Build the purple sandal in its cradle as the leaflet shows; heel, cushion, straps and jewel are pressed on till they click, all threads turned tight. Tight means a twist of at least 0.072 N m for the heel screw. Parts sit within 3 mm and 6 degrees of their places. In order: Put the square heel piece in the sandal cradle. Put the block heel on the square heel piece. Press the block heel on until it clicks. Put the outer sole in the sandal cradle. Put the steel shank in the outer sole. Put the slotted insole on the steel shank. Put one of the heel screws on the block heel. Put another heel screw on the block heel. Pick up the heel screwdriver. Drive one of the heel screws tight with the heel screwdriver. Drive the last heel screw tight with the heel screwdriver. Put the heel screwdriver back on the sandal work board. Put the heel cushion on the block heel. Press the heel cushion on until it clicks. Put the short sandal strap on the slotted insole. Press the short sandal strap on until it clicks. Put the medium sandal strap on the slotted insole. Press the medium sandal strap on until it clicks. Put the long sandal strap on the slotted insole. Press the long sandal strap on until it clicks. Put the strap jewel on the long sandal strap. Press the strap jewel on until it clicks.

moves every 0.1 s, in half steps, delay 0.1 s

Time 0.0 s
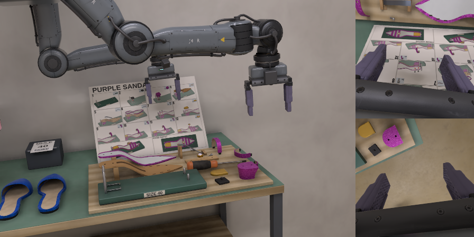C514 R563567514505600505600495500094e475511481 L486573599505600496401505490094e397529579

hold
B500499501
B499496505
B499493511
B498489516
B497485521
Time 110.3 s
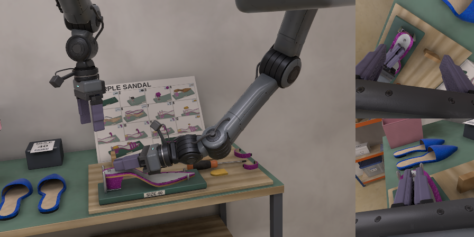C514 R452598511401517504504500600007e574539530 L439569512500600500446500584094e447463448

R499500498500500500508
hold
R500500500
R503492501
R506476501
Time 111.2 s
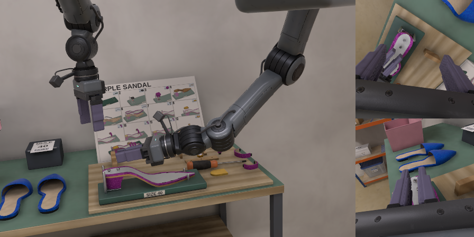C514 R456590511402517504504500600015e581538537 L439569512500600500446500584094e447463448

R517476501
R507490500
hold
hold
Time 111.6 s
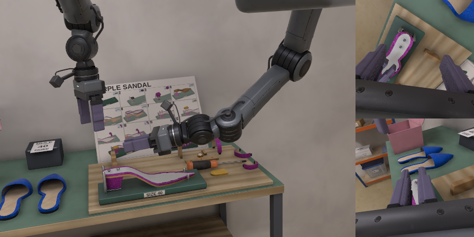C514 R460584511402517504504500600015e586537541 L439569512500600500446500584094e447463448

hold
B504503497
B513510488
B525519478
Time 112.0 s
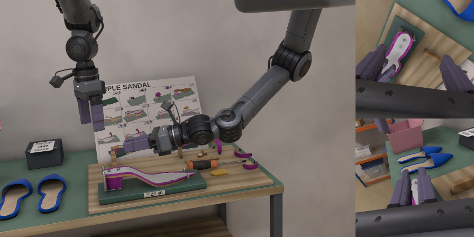C514 R460585511402517504505500600015e585537541 L438569513500600500446500584094e446463448

B532524473
B530523475
B520516482
hold
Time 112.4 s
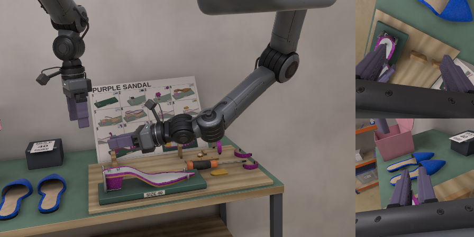C514 R447584520402516512512500599015e577537540 L426568523500600500453500588094e431463457

hold
hold
hold
hold
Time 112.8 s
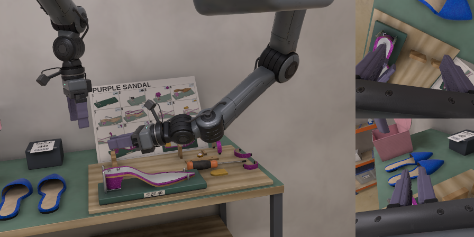C514 R448584520402517512513500599015e575537540 L427569524500600500453500588094e429463459

hold
hold
Le504488502
Le507468515
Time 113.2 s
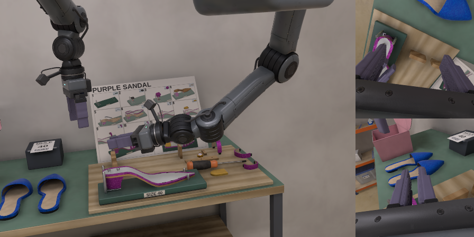C514 R448584520402517512513500599015e575537540 L427569524500600500453500588094e429463459

Le513462518
Le515460519
Le517462520
Le516468518
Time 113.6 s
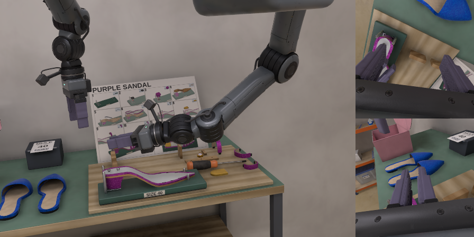C514 R448584520402517512513500599015e575537540 L427569524500600500453500588094e431455463

Le515474516
hold
hold
hold
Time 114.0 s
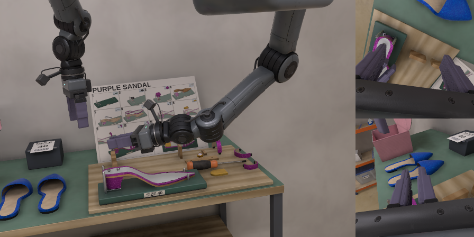C514 R448584520402517512513500599015e575536540 L427569524500600500453500588094e434450466

hold
R520508509500498488540 L510492496500488500468
R542516518501494476500 L522484493500472500500e481508477
R567524531503492463500 L539474490500454500500e474514467
R584530535503490453500 L549466483500438500500e476506466
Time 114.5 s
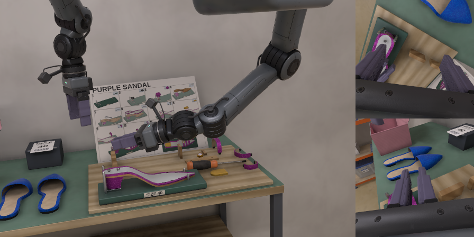C514 R452586522404526511511499599016e579534544 L429567523500600500444500583088e432451463

R595532537503488448500 L563454479500422500500e480496468
R596530539502488447500 L572446476499408498500e485488472
R597532541502488444500 L576446473499404498500
R598532539502488444500 L571446474500408500500e492488484
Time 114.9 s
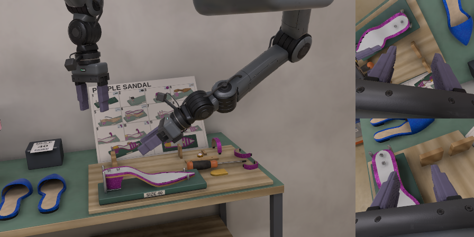C514 R472593530420559504501494600055e592523560 L442557518500600501408500539062e427450456

R599530541503488446500 L563454479500420500500e498482494
R599530541503488446500 L549464483499434498500e502486499
R602530542502490444500 L535476487499454498500
R602526542502490444500 L521484492499472498500
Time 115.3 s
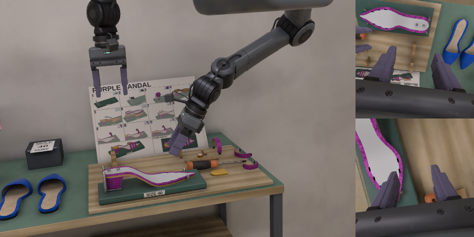C514 R495600539450587500489493599055e596512570 L456547514499600501402500478062e426447453

R599524541501490445500
R593522538501490450500 L502498499
R570516529501492461500 L500500500500500500500
R546510516500496474500
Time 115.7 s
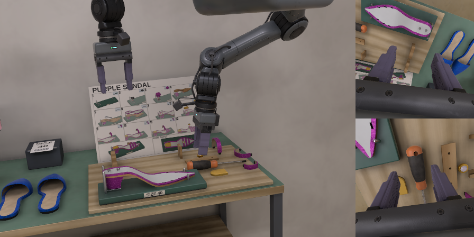C514 R517605548487599500480498598055e591508573 L459545512500600500406500466062e426447453

R522506505500498486500
R506502501
hold
hold
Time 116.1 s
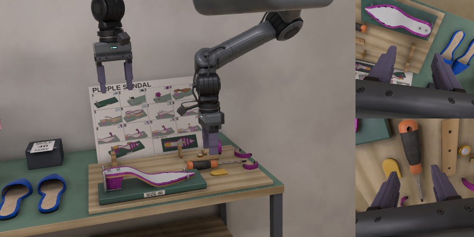C514 R523606550500600500477500597055e588508573 L459545512500600500406500466062e426447453

R500522500499502498488
R500544500
R499552498
R500550500
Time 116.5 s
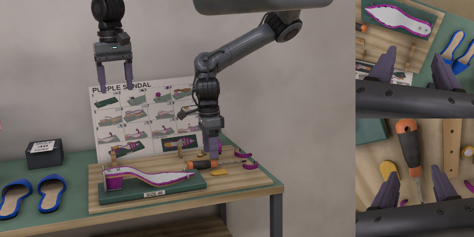C514 R523611550501600500478500598055e587510572 L459545512500600500406500466062e426447453

R500538500
R500524500
R501512502
R500504500
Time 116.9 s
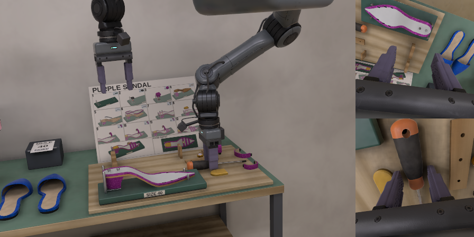C514 R523619550501600500478500598043e586513570 L459545512500600500406500466062e426447453

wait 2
R500500500500500500460
R500500500500500500460
R500500500500500500460
hold
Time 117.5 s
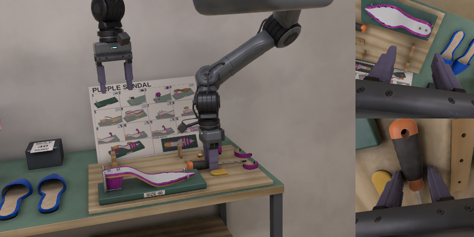C514 R523620550501600500478500598043e586514570 L459545512500600500406500466062e426447453

hold
R500500500500500500466
hold
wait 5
R499466498499500503500
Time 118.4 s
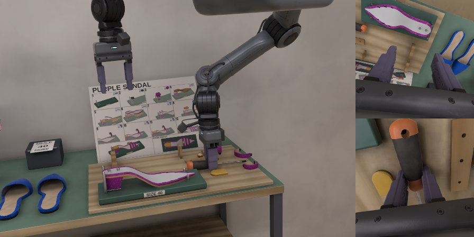C514 R523620550500600500478500598028e586514570 L459545512500600500406500466062e426447453

R491430494498500508500
R465420482494500525500
R437426464491500541500
R421430450487500551500
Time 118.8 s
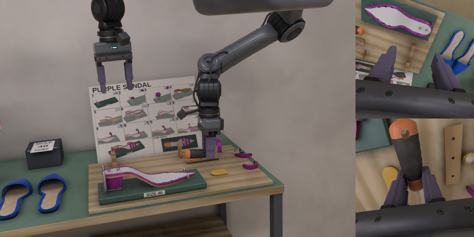C514 R519608548491600498478500598028e591509573 L459545513500600501406500466062e426447453

R415432448486500556500
R412432447486500561500
R411432445486500563500
R411434445486500563500
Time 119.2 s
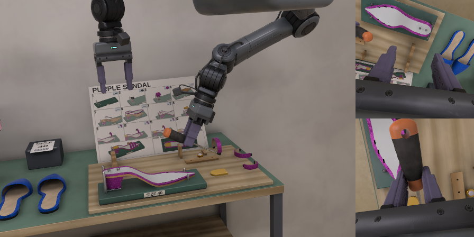C514 R501593537452587489478500598028e602507572 L459545512500600500406500466062e426447453

R409434446486500563500 L500500500
R411436445484500565500
R414438446485502566500
R417446448486502563500
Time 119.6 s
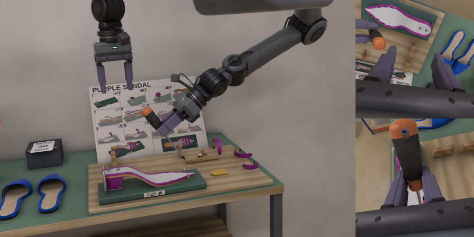C514 R481578525418553480477501597028e605514566 L459545512500600500406500466062e426447453

R427454452487502558500
R446468463490502544500
R465484475494500528500
R484494489497500514500
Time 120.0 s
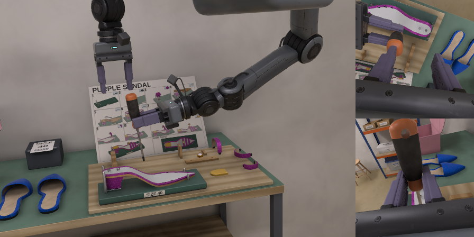C514 R466568515403513478478501598028e597526555 L459545512500600500406500466062e426447453

hold
R500500500
hold
L504504500500500500497
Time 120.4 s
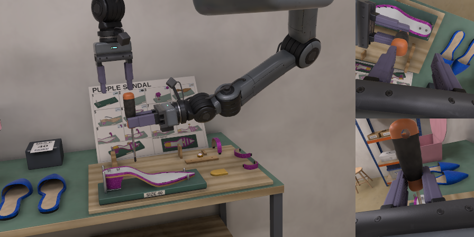C514 R464567514403507478478501598028e595528552 L459545512500600500406500466062e426447453

L525518506
L542536511498500501500
L537550510
L519560504500500500497
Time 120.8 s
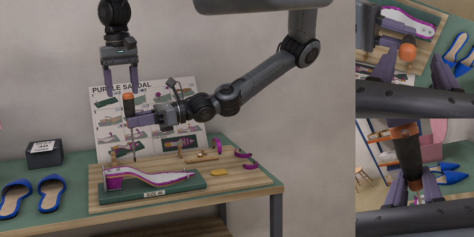C514 R463567513403507478478501598028e595528552 L464549514500600500406500466059e428450457

L504558500e505534511
L500548500500500500497e503524508
L500526500
L501508502500500500497
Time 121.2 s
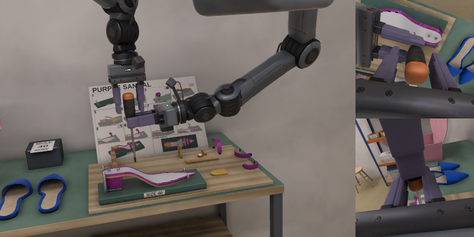C514 R464567513403507478478501598028e595529552 L466561514500600499406499466053e430457461

hold
L499500498500500500497
hold
L500498500500500500497
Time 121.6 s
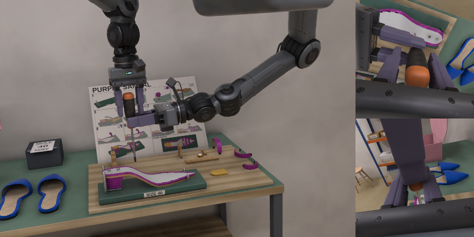C514 R464567513403507478478501598028e595529552 L466562514500600499406499466047e430458461

hold
L500500500500500500497
hold
L500500500500500500497
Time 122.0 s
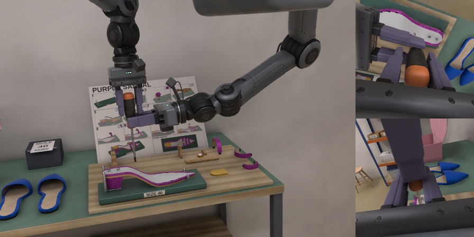C514 R464567513403507478478501598028e595529552 L466562514500600499406499466041e430458461

hold
L500500500500500500497
hold
L500500500500500500497
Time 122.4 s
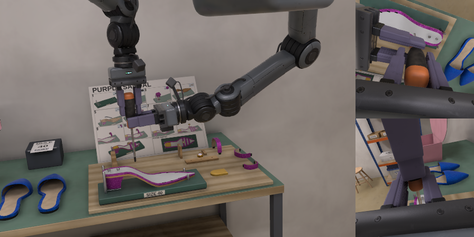C514 R464567513403507478478501598028e595529552 L466562514500600499406499466035e430458461

hold
L500500500500500500497
hold
L500500500500500500497
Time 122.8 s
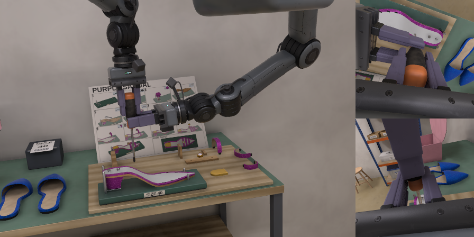C514 R464567514403507478478501598028e596529552 L466562514500600499406499466031e430458461

hold
hold
hold
R500500500500498500522 L501500502500500500496
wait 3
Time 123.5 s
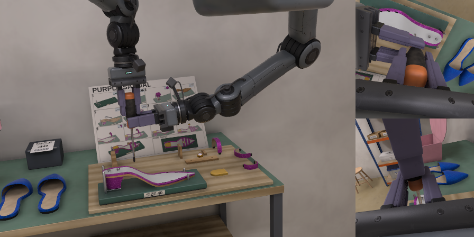C514 R464567514403507478478501598028e596529552 L466562514499600499406499465030e430458461

hold
hold
L499500498
hold
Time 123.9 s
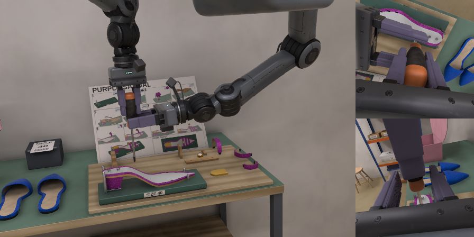C514 R464567513403507478478501598050e595529553 L466562514500600499406499466030e430458461

hold
hold
R514498503
R540496510
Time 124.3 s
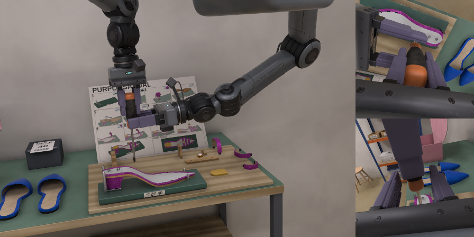C514 R464567514403507478478501597050e595529553 L466562514500600499406499466030e430458461

R558508513502502496518 L492500498
R559528510502502489500 L476504492
R534550505504502481500 L456506483
R501570497504502473500 L443506477
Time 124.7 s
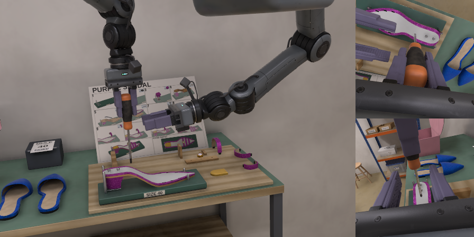C514 R476571516403513479479501598050e604525555 L463563513500600499406499466030e429458460

R479580492505504471500 L444504479
R473584491507504470500 L457504485e488492477
R477582491507504470500 L477504491
R477574493506504475500 L491500496
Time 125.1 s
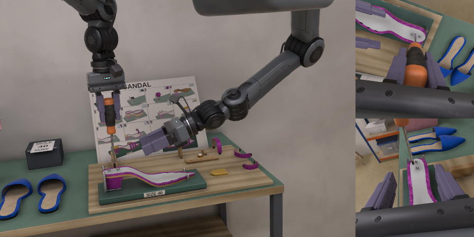C514 R471589514408535482481501598068e598528553 L452564509500600499406499466030e425457453

R475562494504502483500
R475548494502500492500
R475536494
R478530495
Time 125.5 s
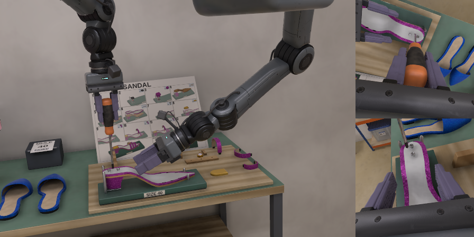C514 R466602513412545484483500598068e589532548 L451564508500600499406499466030e424457452

R485522498
hold
R498502501
R500500500500500500496
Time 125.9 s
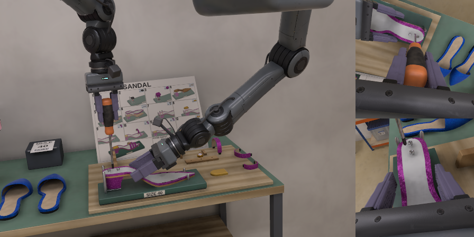C514 R463605513412545484483500598068e585534545 L451564508500600499406499466030e424457452

hold
hold
hold
hold
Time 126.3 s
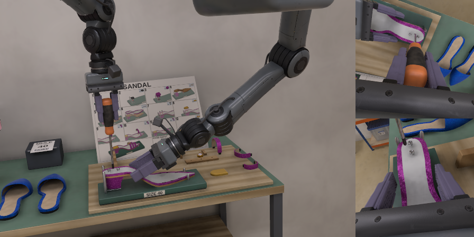C514 R463606513412545484483500598065e585534545 L452564508500600499406499466030e424457452

R500500500500500500496
hold
R500500500500500500496
hold
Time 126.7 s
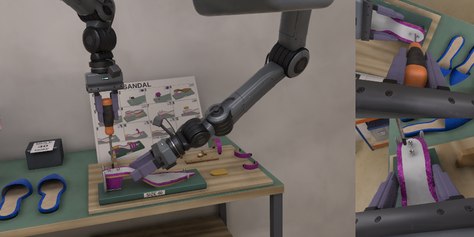C514 R463606513412545484483500598056e585534545 L452564508500600499406499466030e424457452

R500500500500500500496
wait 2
R500500500500500500496
hold
R500500500500500500496
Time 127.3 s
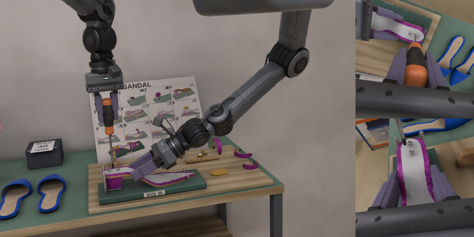C514 R463606513412545484483500598053e585534545 L452564508500600499406499466030e424457452

hold
hold
R500500500500500500496 L512500511500500500492
L520500520
L515500516
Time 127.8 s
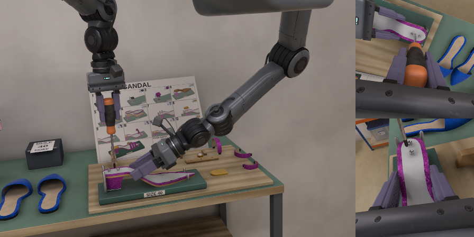C514 R463605513412545484483500598051e585534546 L453564510500600499406499466030e425457453

L506502506
R500500500500500500506 L500506500
L499510498
L500512500
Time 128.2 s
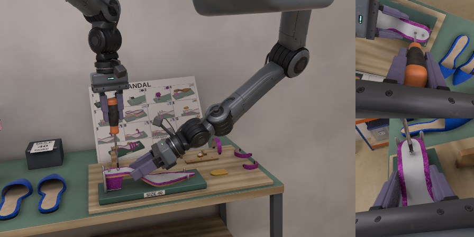C514 R463606513412545484483500598050e585534545 L454565511500600499406499466030e426458455

L500510500500508500500
L500510500500546500500
L501510497502584499500e505478508
L501510497503602501500e506470510
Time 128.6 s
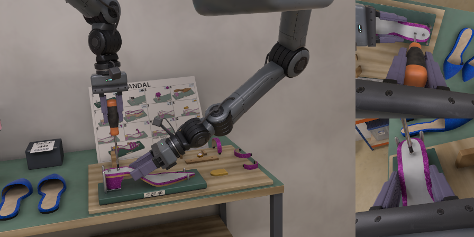C514 R463605513412545484483500598050e585534545 L454566512500600499401500489030e427458456

L501510497503606501500e511478514
L499510498501606502500e511478514
L501510497501606502500e510480512
L499510498503606501500e506492506
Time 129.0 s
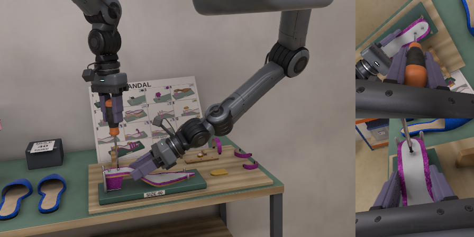C514 R463605513412545485483500598050e585534545 L454566511500600499423500564030e429451459

L499510498500608500500e501500502
L499510498501608502500e495510496
L499510498503606501500e500500500
L499510498502606499500e500502500
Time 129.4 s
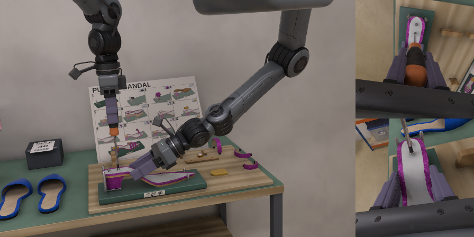C514 R463606513412545485483500598050e585534545 L454566511499600500493500600030e429450459

L500510500500606500500e495512496
L500510500501606502500e500504500
L500510500502606499500e500502500
L500510500502606499500e501502502
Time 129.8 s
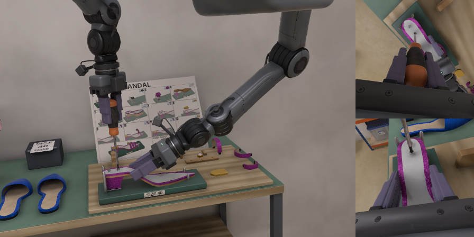C514 R463606513412545485483500598050e585534545 L454566511500600500567500574030e429449459

L500510500500606500500e497510499
L501510502500606500500e497510499
L502510499502606499500e500508500
L502510499502608499500e501502502
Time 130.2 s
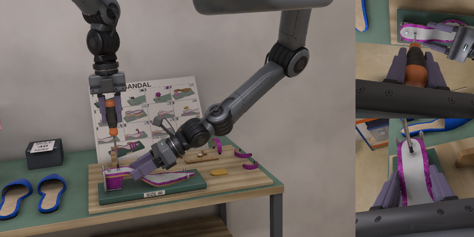C514 R463605513412545485483500598050e585534545 L453566512500600500600500503030e429449459

L502508499502608499500e501502502
L503510501500606500500e498510501
L503508501500606500500e498510501
L503508498502606499500e501504502
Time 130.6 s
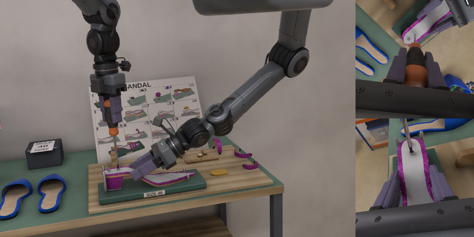C514 R463605513412545485483500598050e585534545 L454566512500600499571499429030e430449459

L502510499502600499500e501502502
L503508498500562500500
L502508499501522502500
hold
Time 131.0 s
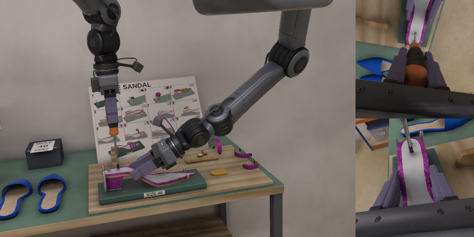C514 R463605513412545485483500598050e585534545 L454566512500600499521499402030e430449460

hold
L502502499500488500500
L501496497500470500500
L499492498502436499500
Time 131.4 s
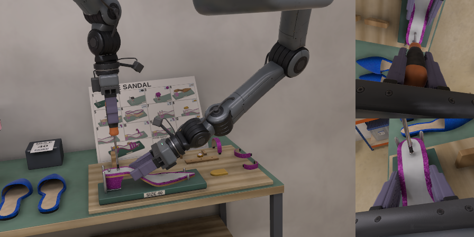C514 R463605513412545485483500598050e585534545 L454566512500600499527499404030e430449460

L499492498502404499500
L499496498500392500500
L500498500500390500500
L498498501500388500500
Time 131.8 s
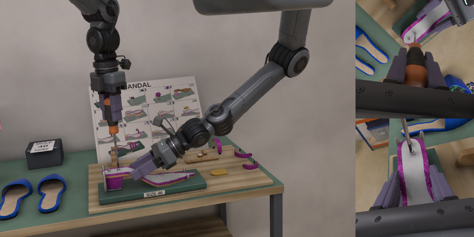C514 R463605513412545484483500598050e585534545 L454564511500600500584500445030e427453456

Re498500501 L499500498500388500500e494524490
L501500497500388500500
L502500499500388500500
L500500500500388500500
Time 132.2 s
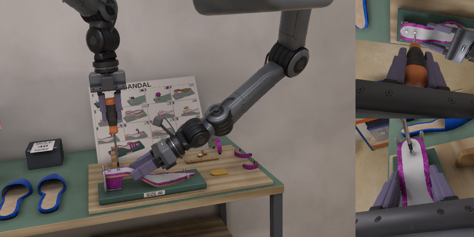C514 R463605513412545485483500598050e585534545 L454564511500600501596500528030e425459453

L499500498500388500500
L502500499500388500500e497520492
L502500499500388500500
L503500501500388500500e501506502
